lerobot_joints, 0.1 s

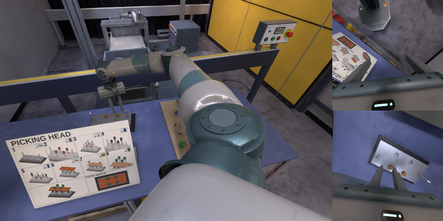R joints 74 58 -88 76 -96 76 -123, 640 -511 88, 0 0 -100, 62 79 0, 35. L joints 85 35 -63 120 -81 113 -94, 499 155 366, 0 0 -100, 0 100 0, 128. Torso joints 810. Base. Head -62 45. Camera 95 -74 718, 33 -63 -70, -89 -46 0
{"right_j1.pos": 73.6, "right_j2.pos": 58.0, "right_j3.pos": -88.2, "right_j4.pos": 76.3, "right_j5.pos": -95.8, "right_j6.pos": 75.8, "right_j7.pos": -122.9, "right_grip.pos": 27, "left_j1.pos": 85.5, "left_j2.pos": 34.9, "left_j3.pos": -63.0, "left_j4.pos": 119.7, "left_j5.pos": -80.9, "left_j6.pos": 113.0, "left_j7.pos": -94.2, "left_grip.pos": 100, "t1.pos": 810.0, "forward.pos": 0.0, "left.pos": 0.0, "turn_left.pos": 0.0, "pan.pos": -62.4, "tilt.pos": 44.6}

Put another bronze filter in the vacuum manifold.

{"right_j1.pos": 74.7, "right_j2.pos": 64.5, "right_j3.pos": -87.2, "right_j4.pos": 80.5, "right_j5.pos": -94.7, "right_j6.pos": 77.7, "right_j7.pos": -120.4, "right_grip.pos": 27, "left_j1.pos": 85.5, "left_j2.pos": 34.8, "left_j3.pos": -63.0, "left_j4.pos": 119.7, "left_j5.pos": -80.9, "left_j6.pos": 113.0, "left_j7.pos": -94.2, "left_grip.pos": 100, "t1.pos": 810.0, "forward.pos": 0.0, "left.pos": 0.0, "turn_left.pos": 0.0, "pan.pos": -62.3, "tilt.pos": 44.6}
